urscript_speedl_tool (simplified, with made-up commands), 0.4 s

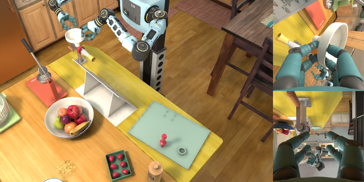R -468 1166 1563, 65 45 -62, 69 0 72, 38, tips 19 -27 131, 19 27 131, -19 27 131, -19 -28 131. L -321 1026 1277, -72 69 -8, -69 -72 -7, 0, tips 18 7 129, 19 -5 130, -19 -5 130, -19 7 130. Base. Camera 1360, 1 77 63, 100 -1 0

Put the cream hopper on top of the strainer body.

right: speedl(in_tool([0.000, 0.000, 0.000, 0.00, 0.00, 0.00]), a=5)
right: rq_move(168)
right: set_thumb([0.000, 0.000, 0.000])
right: set_index([0.000, 0.000, 0.000])
right: set_middle([0.000, 0.000, 0.000])
right: set_ring([0.000, 0.000, 0.000])
left: speedl(in_tool([-0.203, -0.011, 0.104, 0.01, -0.46, 0.43]), a=5)
left: rq_move(255)
left: set_thumb([0.001, 0.000, 0.003])
left: set_index([-0.003, -0.001, -0.001])
left: set_middle([-0.003, -0.001, -0.001])
left: set_ring([-0.003, 0.000, -0.001])
set_base([0.000, 0.000, 0.000])
